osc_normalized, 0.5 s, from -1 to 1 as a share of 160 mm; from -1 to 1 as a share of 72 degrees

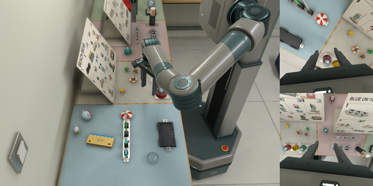R 416 -316 257, 0 0 -100, -35 -94 0, 68. L 456 113 101, 0 0 -100, 43 -90 0, 68. Base. Camera 767 1023 1061, -19 -67 -72, -96 27 1

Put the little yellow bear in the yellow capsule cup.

[-0.009, 0.002, 0.004, 0.000, 0.000, 0.000, -0.06, -0.007, 0.002, 0.004, -0.002, 0.001, 0.000, -0.06, 0.270, 0.236, -0.044]
